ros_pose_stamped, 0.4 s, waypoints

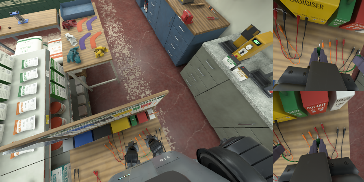R 93 -88 165, 22 4 -98, 0 -100 -4, 11. L 96 62 163, 23 -3 -97, 0 -100 4, 11. Base. Camera 213 -19 1061, 34 -12 -93, -33 -94 0
right_pose: {position: {x: 0.0931, y: -0.0884, z: 0.1648}, orientation: {x: -0.994, y: 0.004, z: -0.109, w: 0.021}}
right_gripper: {position: 0.0111}
left_pose: {position: {x: 0.0957, y: 0.0625, z: 0.1627}, orientation: {x: 0.993, y: 0.003, z: 0.115, w: 0.017}}
left_gripper: {position: 0.0108}
base: {forward: 0.0000, left: 0.0000, turn_left: 0.000}

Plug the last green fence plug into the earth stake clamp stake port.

right_pose: {position: {x: 0.1453, y: -0.0196, z: 0.0849}, orientation: {x: -0.983, y: 0.011, z: -0.172, w: 0.062}}
right_gripper: {position: 0.0000}
left_pose: {position: {x: 0.1513, y: 0.0950, z: 0.0805}, orientation: {x: 0.982, y: 0.009, z: 0.176, w: 0.064}}
left_gripper: {position: 0.0000}
base: {forward: -0.0001, left: -0.0002, turn_left: 0.000}
